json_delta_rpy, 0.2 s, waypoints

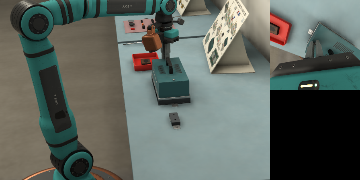R 534 68 109, 1 -1 -100, 38 -92 1, 8. Base. Camera -268 -1447 782, 36 83 -43, 91 -42 -5

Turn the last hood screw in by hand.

{"arm": {"position": {"x": -0.2, "y": 0.3, "z": 0.0}, "rotation": {"roll": 0.0, "pitch": 0.1, "yaw": 0.1}, "grip": 0.20}, "base": {"forward": 0.0, "left": -0.6, "turn_left": 0.0}}
